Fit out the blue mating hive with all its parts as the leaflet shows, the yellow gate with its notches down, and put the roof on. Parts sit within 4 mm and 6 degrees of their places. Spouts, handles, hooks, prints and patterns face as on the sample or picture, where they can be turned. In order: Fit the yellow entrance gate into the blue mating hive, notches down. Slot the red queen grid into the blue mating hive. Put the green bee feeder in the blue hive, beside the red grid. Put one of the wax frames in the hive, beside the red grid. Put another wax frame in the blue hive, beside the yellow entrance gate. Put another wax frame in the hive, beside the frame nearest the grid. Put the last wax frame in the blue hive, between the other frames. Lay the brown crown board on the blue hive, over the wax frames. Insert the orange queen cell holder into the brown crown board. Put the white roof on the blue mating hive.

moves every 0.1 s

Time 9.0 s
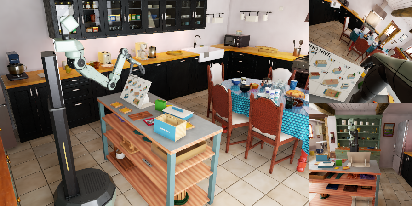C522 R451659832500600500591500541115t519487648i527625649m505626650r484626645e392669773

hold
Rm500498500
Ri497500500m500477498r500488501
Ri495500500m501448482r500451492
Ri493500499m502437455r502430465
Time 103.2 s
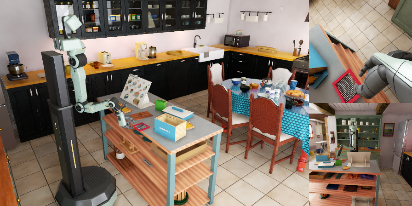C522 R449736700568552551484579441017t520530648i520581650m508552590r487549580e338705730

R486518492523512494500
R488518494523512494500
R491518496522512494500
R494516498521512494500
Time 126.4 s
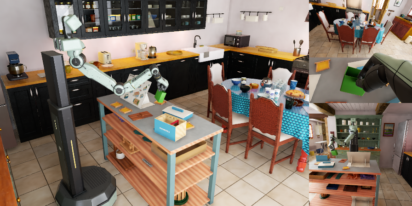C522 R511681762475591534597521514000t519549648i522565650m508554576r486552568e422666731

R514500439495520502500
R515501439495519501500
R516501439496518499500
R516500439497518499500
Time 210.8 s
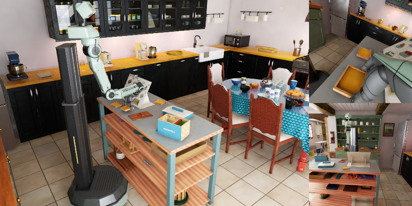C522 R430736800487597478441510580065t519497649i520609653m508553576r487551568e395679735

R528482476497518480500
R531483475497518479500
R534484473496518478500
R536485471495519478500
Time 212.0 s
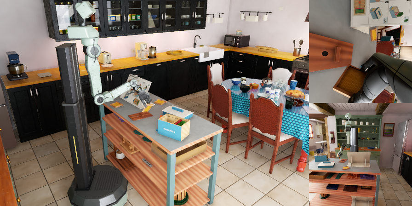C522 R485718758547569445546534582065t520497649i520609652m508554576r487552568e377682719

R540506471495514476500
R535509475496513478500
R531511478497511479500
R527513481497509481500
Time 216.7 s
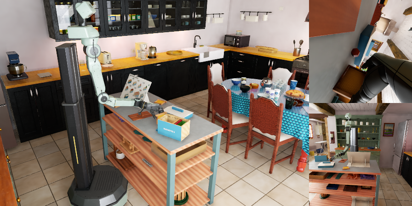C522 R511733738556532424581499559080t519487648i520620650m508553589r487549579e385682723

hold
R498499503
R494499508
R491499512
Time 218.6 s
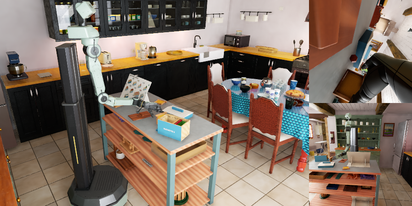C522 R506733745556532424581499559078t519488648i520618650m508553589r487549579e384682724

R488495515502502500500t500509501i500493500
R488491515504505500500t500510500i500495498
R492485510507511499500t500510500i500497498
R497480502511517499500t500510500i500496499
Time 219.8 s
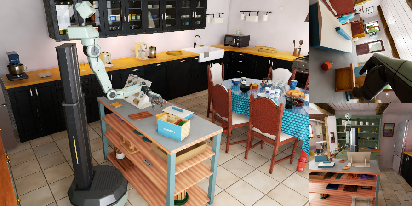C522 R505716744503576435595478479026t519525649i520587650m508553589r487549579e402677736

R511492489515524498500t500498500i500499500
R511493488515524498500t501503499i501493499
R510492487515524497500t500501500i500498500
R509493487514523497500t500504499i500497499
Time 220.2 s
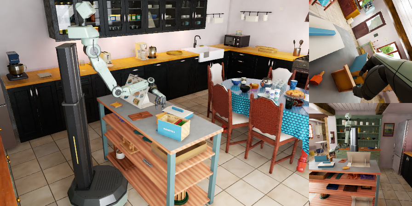C522 R509714740486589458579485441022t520527648i520583650m508553589r487549579e414672739

R507496488512520497500t499500500i499502500
R506499490510516497500
R504504493508512497500
R503508494506509498500
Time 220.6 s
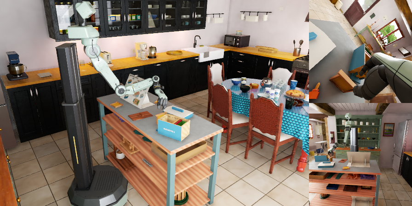C522 R511714736481596477561493421022t519527648i520585650m508553589r487549579e421669738

R502508497504505499500
R501506499501502499500
hold
R499501500500500500500
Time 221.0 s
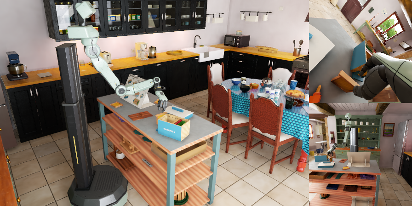C522 R512716735481596481556495418023t519527648i520585650m508553589r487549579e422669737

hold
hold
hold
R500505500t500503500i500498500
R499512500t500505500i500496500
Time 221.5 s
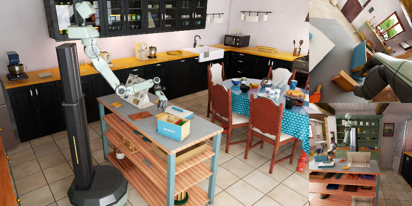C522 R512717735481597482556495418022t519528648i520584650m508553589r487549579e422669737

R499515500
R500515500500499500500t500504500i500496500
R500513500t500501500i500499500
R500510500t501509498i501491498m500500498r500500498
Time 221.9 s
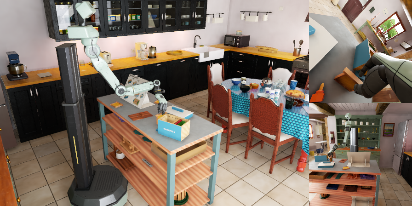C522 R511724735481596481557495418015t519533648i520581650m508553589r487549579e422669737

Rt500501500i500498500m500500501r500500501
Rt500504499i500496499m500499500r500499500
Rt501510498i502490498m500500497r500500497
Rt500499500i500501500m500500501r500500501
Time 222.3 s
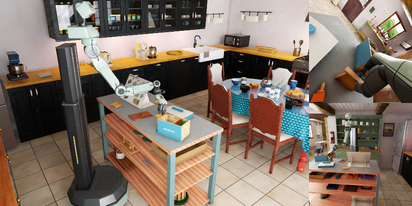C522 R511725735481596481557495418005t520539647i521574648m508552588r487548578e421669737

R500500500t500502500i500498500m500500499r500500499
Rt500506499i500494499m500500496r500500497
Rt501509498i501491498m500500496
Rt500509498i501492498m500500496r500500497
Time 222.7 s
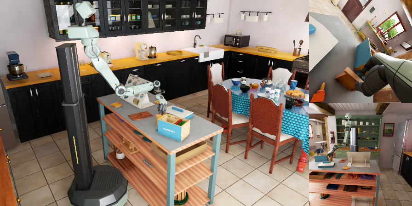C522 R511725736481596481557495418003t520540647i521573649m508552584r487549575e421669737

Rt501509498i502491498m500500496r500500497
Rr500501497
Rt501509498m500500496r500501497
R500499500t501510497i501490497m500500496r500501497
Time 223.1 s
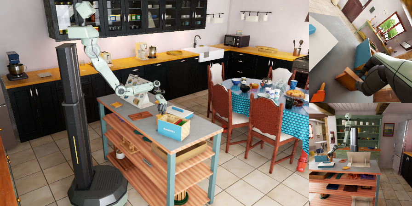C522 R511725735481596481557495418003t520541648i522572649m508553579r487549571e421669737

R500494500
R500487499m500501498r500501497
R500475496501499501500
R500464492502497501500
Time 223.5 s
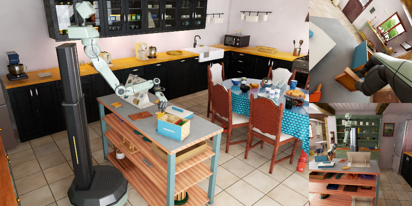C522 R512717734481597482558497419003t520541648i522572649m508553576r487551568e421669736

R500458486502494502500m500501499r500501499
R500456481502492502500
R501460478501492501500
R502464474500492500500
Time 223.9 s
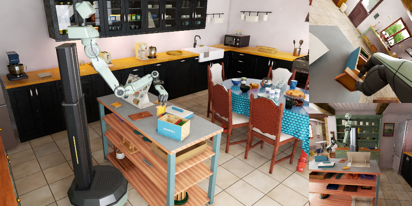C522 R512698726482597483568499426003t520541648i521572649m508554576r487551567e421670732

R505468469500492501500
R508470463500493501500
R511476460500494500500
R513484460499495500500
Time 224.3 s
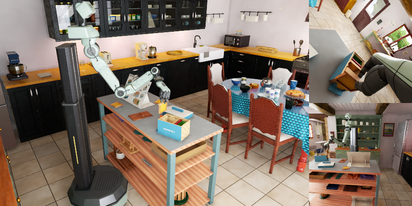C522 R516686709483597481575500434003t520541648i521572649m508554576r487551567e424669726

R512492463498496499500
R509499468497496497500
R506506478497497497500
R503511487498498498500
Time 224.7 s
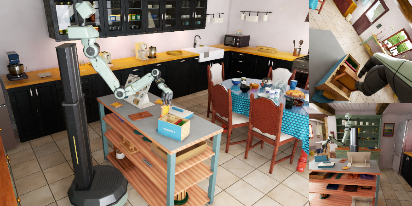C522 R520687697487596477578496438003t520541648i521572649m508554576r487551567e425669721

R501511494
R500507498
hold
hold
hold
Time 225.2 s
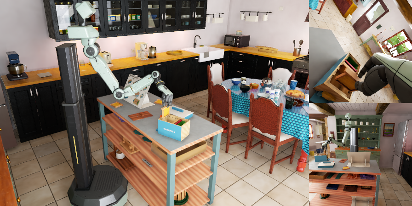C522 R520689696487596476579495438003t520541648i521572649m508554576r487551567e423670720

R500500500
hold
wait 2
R500506500500501499500
R500512499500501498500
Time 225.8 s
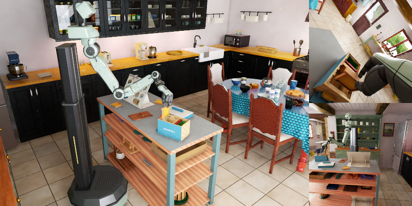C522 R520690696488596477578495438003t520541648i521572649m508554576r487551567e422671720

R500517499
R500520499501500501500
R501526499503500504500
R501531499504500505500
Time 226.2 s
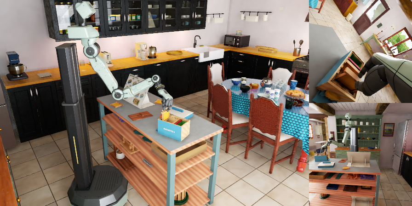C522 R521700695486597479578498438003t520541648i521572649m508554576r487551567e421671720

R501529500504500505500
R501524500503500504500
R500515500502500503500
R499508500502500502500
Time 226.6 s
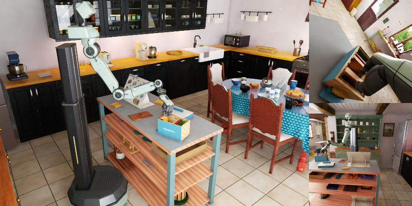C522 R521711695479596483578506438003t520541648i521572649m508554576r487551567e422671719

R500503500
hold
hold
hold
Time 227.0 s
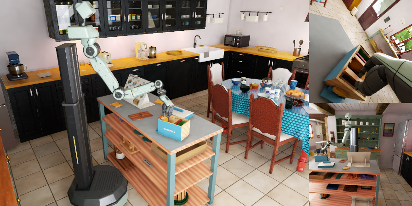C522 R521711695478596484578507438003t520541648i521572649m508554576r487551567e422671719

hold
R499501500498499501500
R499503501497499503500
R499503501497500503500
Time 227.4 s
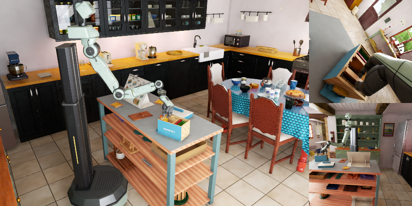C522 R520712695476595481578507438003t520541648i521572649m508554576r487551567e423670719

R500502501
R501501502499500500500
R502500502
R500499500502500499500
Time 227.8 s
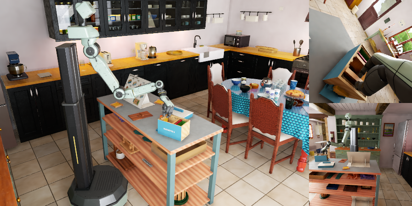C522 R521713696476595480578507438003t520541648i521572649m508554576r487551567e424670720

R499499498504500498500
R499500499
hold
hold
Rt501505499i501495499
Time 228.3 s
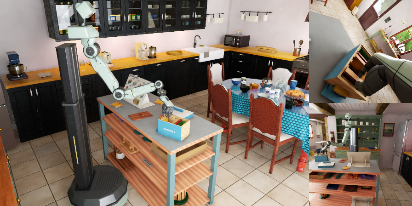C522 R520713696477596483578508438003t520541648i521572649m508554576r487551567e423671719

Rt499500500i500499500
Rt500499500i500501500
hold
Rt500499500i500501500
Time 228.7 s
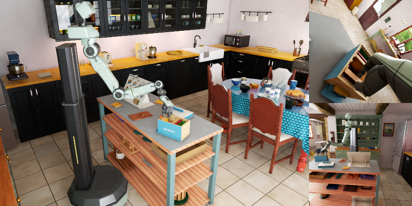C522 R520713696477596483578508438005t520539648i521574650m508554576r487551567e423671719

Rm500500501r500499501
Rt500497500i499502500m500501504r500498506
R500500499m500498508r500497508
Ri499502500m500498510r500498508
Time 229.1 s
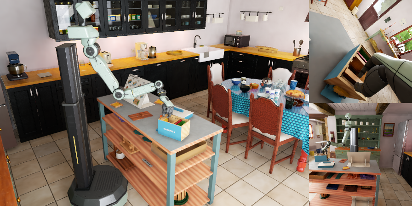C522 R520713695477596483578508438008t520537648i521576650m508553582r487549574e423671719

R501501499t500499501m500499505r500499506
R502503499t500499501m500501504r500500504
R503504498m500500503
R503503498t500499500m499500503
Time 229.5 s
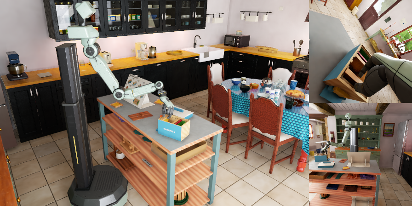C522 R521714695477596483578508438010t519535649i521577650m508553588r487548579e423670719

R502503498r500500501
R502504498m500500501
R502504498
Rt501502500
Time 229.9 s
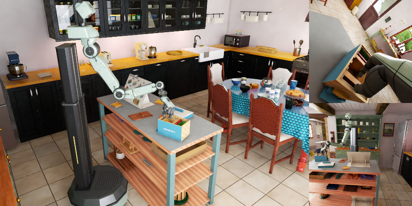C522 R522714694477596483578508438013t518533649i521577650m508552589r487548580e424670718

R500503499t502503499
R500499499t502504499
R500493499t502505499
R500488500t501502500
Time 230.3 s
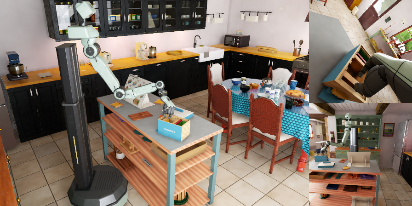C522 R523712694477596483578508438009t520537648i521577650m508552589r487548580e425670718

R499487501t500500501
R499491501
R500496500t500499500m500500501
hold
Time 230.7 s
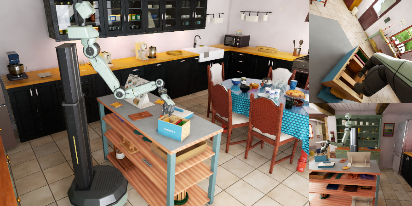C522 R522709694477596483578507438009t520536649i521577650m508552589r487548580e425669718

hold
hold
hold
R497494504500498500500t500495500i500504500
R493488508501495501500t500492500i499508500
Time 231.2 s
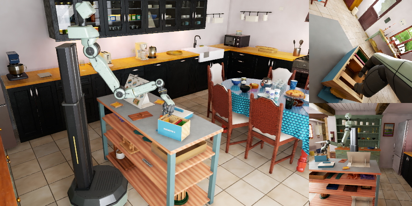C522 R522708695477596483579508439011t520535648i521578650m508552590r487548580e425669718

R485488518503488502500t500489500i499510500
R477490529504482504500t500489500i499511500
R470493537505478505500t500489500i500511500
R465496543507475506500t500489500i500511500
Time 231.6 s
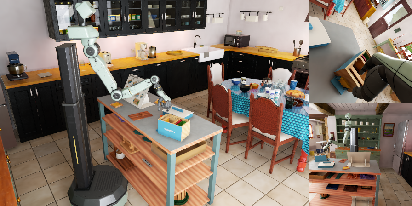C522 R513703706477596482591514461032t520521648i520591650m508552590r487548580e416674720

R462500546507473506500t500489500i500511500
R463502546507473506500t500489500i500511500
R463503546507474507500t500489500i500511500
R462504547507475507500t500489500i500510500
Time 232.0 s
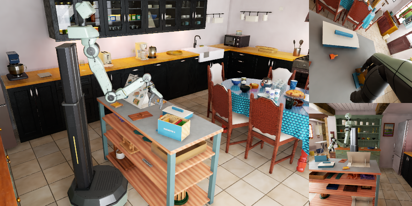C522 R496704726477595482597524502053t520507649i520606650m508552590r487548580e404678722

R462505547507475506500t500489500i500510500
R463506546506476506500t500489500i500510500
R462507546506476506500t500489500i500509500
R462508546507477506500i500506499
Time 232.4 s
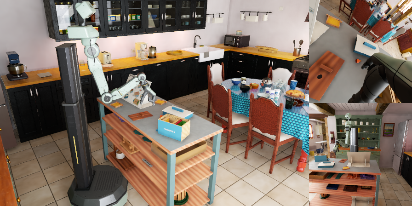C522 R479706747476595480587530540075t519492649i520620650m508552590r487548580e394680723

R463508546507477506500
R463508547506477506500
R462509547506477506500
R462509547507478506500
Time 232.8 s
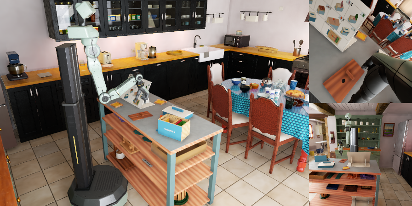C522 R462710767476595479564532569078t519489648i520620650m508552590r487548580e388681724

R463509546507478506500
R463509546506477506500
R463509547506477506500
R463509547507477506500
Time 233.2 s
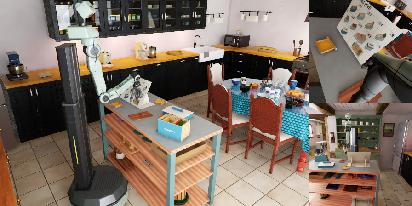C522 R445713787475594478534530589078t519489648i520620650m508552590r487548580e387681726

R463510546507477506500
R462511546507476506500
R462512546507476506500
R463512546507476506500
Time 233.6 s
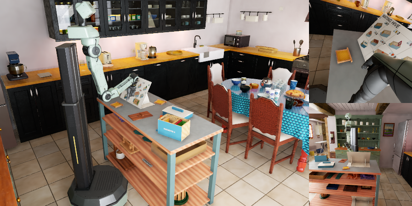C522 R428718807476594477496523597078t519489648i520620650m508552590r487548580e390680732

R463513545507475506500
R463514545507475506500
R463516544507475506500
R465517542507476506500
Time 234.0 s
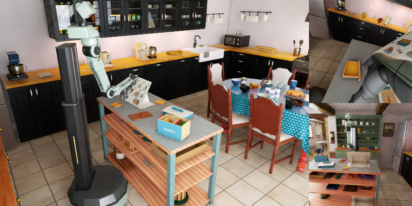C522 R412724827477594476457512590078t519489648i520620650m508552590r487548580e394677745

R469517536506479506500
R475516529506483505500
R481515520505487503500
R487514513503491502500
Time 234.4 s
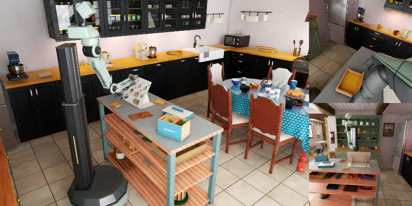C522 R400732840477594476434503575078t519489648i520620650m508552590r487548580e397672758

R493511507
R497507503501499500500
hold
R500500500501500500500
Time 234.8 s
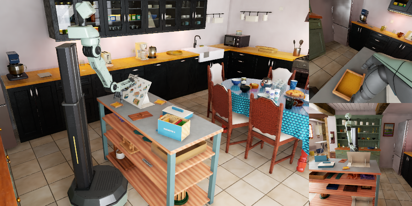C522 R398735842477594476430501572078t519489648i520620650m508552590r487548580e397670761

R500500499
hold
hold
hold
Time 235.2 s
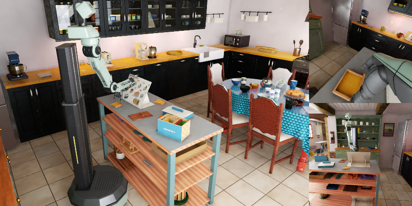C522 R398735841477595477430501572078t519489648i520620650m508552590r487548580e397670760

R500507499
R499514498
R499517498
R499517498500499500500
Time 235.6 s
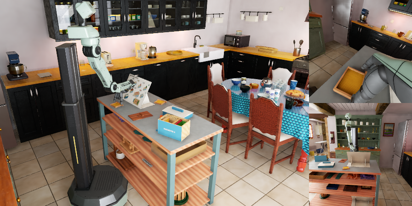C522 R398741841477595477430501572078t519489648i520620650m508552590r487548580e397670761

R498514498
R498511499
hold
R500501499
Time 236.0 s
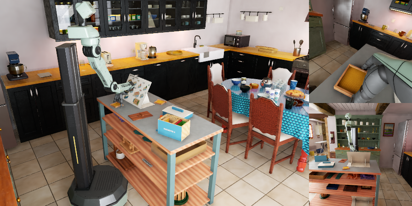C522 R397745840477594477430501571078t519489648i520620650m508552590r487548580e398670762

hold
hold
R500500500t500504501i500501500
Rt500507501i500497500
hold
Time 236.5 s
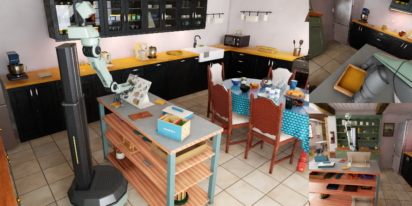C522 R397745840477595477430501571073t520493649i520619650m508552590r487548580e397670761

Rt500504500i500496500
Rt500503500i500496500
Ri500496500
Rt500503500i500496500
Ri500496500
hold
Rt500512501i500487501m500500497r500501497
